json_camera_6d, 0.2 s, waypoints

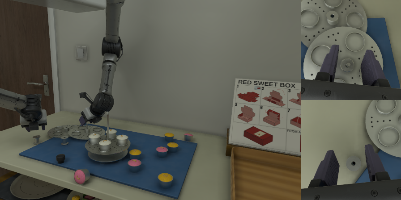R -516 118 932, -32 54 78, 91 -6 41, 47. L -322 102 1039, -63 53 57, 58 -16 80, 41. Base. Camera 426, 4 -97 -23
{"right": {"position": [-0.516, 0.118, 0.932], "rotation": [-0.269, -0.842, 0.467, 0.910, -0.063, 0.410], "gripper": 0.047}, "left": {"position": [-0.322, 0.102, 1.039], "rotation": [-0.514, -0.833, 0.204, 0.581, -0.163, 0.797], "gripper": 0.041}, "base": [0.000, 0.000, 0.000]}

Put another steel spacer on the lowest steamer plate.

{"right": {"position": [-0.519, 0.154, 0.940], "rotation": [-0.270, -0.842, 0.467, 0.910, -0.063, 0.411], "gripper": 0.047}, "left": {"position": [-0.322, 0.102, 1.038], "rotation": [-0.515, -0.832, 0.205, 0.582, -0.164, 0.797], "gripper": 0.041}, "base": [0.000, 0.000, 0.000]}
